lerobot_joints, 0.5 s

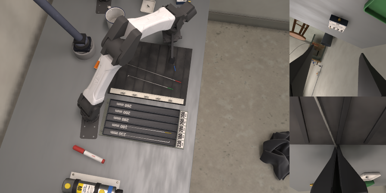R joints 44 39 77 50 70 -54, 377 45 7, -7 41 -91, -98 -19 0, 1. L joints -3 -41 139 37 87 9, 301 296 123, 72 -2 -70, -12 98 -15, 75. Camera 303 -595 1032, -2 35 -94, 100 4 -1
{"right_j1.pos": 44.3, "right_j2.pos": 39.0, "right_j3.pos": 76.6, "right_j4.pos": 50.2, "right_j5.pos": 70.0, "right_j6.pos": -53.8, "right_grip.pos": 1, "left_j1.pos": -3.0, "left_j2.pos": -41.3, "left_j3.pos": 138.6, "left_j4.pos": 37.0, "left_j5.pos": 86.8, "left_j6.pos": 8.9, "left_grip.pos": 100}

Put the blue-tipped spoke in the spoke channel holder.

{"right_j1.pos": 44.3, "right_j2.pos": 36.5, "right_j3.pos": 77.4, "right_j4.pos": 51.8, "right_j5.pos": 71.8, "right_j6.pos": -47.7, "right_grip.pos": 0, "left_j1.pos": -3.0, "left_j2.pos": -41.3, "left_j3.pos": 138.6, "left_j4.pos": 37.0, "left_j5.pos": 86.8, "left_j6.pos": 8.9, "left_grip.pos": 100}
